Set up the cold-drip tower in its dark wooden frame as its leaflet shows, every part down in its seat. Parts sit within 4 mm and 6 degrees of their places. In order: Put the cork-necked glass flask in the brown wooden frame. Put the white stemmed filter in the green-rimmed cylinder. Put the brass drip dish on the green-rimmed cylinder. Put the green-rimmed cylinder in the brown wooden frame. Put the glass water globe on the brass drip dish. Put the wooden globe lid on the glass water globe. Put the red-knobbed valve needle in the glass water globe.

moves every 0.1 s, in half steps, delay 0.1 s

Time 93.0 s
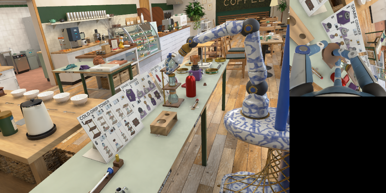C522 R530593608434570527501465594040t500462646i495498640m466520647e640534548

R540448591500522500500
R541450593502522499500i500500501
R541450593502522499500
R541450593501522502500
R542454595501522502500
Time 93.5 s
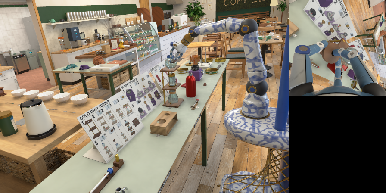C522 R542578634442571541521465591040t500462646i494497640m466520647e638535554

R544456594503520501500
R540460589502518499500e490512543
R536464579500516500500
R529474565501514502500i499500499
R518482541501508502500
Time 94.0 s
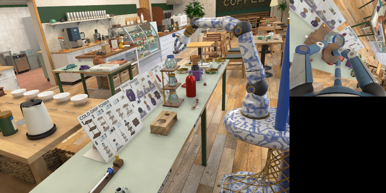C522 R553568656449571549535465587040t500462646i494497640m466520647e635537562

R511490519
R504498507502502499500
hold
hold
R486502504501500502500
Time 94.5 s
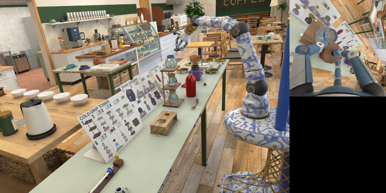C522 R555566661451570552539464585040t500462646i494497639m466520647e634538565

R472506512502500503500
R455512518505500504500
R447516521508500504500
R450520519508500504500
R460522515506500506500
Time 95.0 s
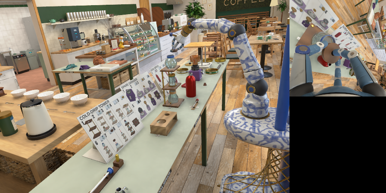C522 R545569665449567554540462584040t500462646i494497639m466520647e628542570

R476524511
R489522505t500511498i499499499
R498514501
hold
hold
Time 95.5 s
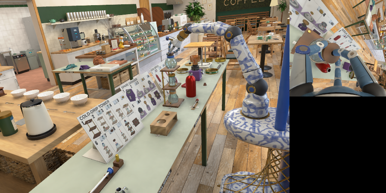C522 R541574667448565556540461583041t500462647i494497639m466520647e627543571

R500500500
R500502500
R500506500
R501508502500502500500
R499510503
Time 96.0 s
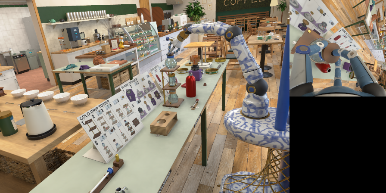C522 R541575667448565556540461583041t500462647i494497639m466520647e627543571

R497510502
R497510502
R498510501
R500500500
hold
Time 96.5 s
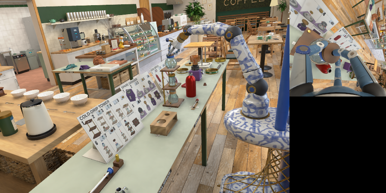C522 R541576668448565556541461582041t500462647i494497639m466520647e626543571

Ri501500501
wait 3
Rt500510498i499499499m511490497
Rt500504499i500500499m504495499
Rt500499500i500501500m499500500
Ri501501500
